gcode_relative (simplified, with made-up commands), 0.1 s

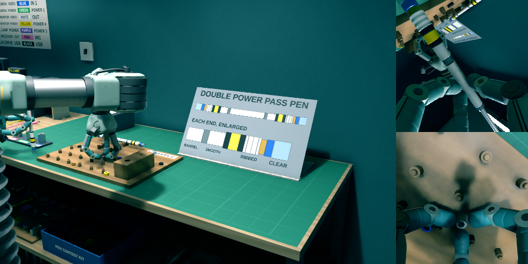R 513 -141 21, 0 1 -100, -4 100 1, 18, tips 0 -17 132, 14 8 132, -15 8 132. L 457 143 117, 53 -85 1, 85 53 0, 5, tips 0 16 147, 5 -6 143, -6 -6 143. Base. Camera -281 -974 446, 82 50 -29, 52 -85 0

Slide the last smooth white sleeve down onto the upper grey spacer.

T1 G91 G1 X0.0 Y0.0 Z0.0 A0.0 B0.0 C0.0 S17.8
T2 G91 G1 X0.0 Y0.0 Z0.0 A0.0 B0.0 C0.0 S0.0
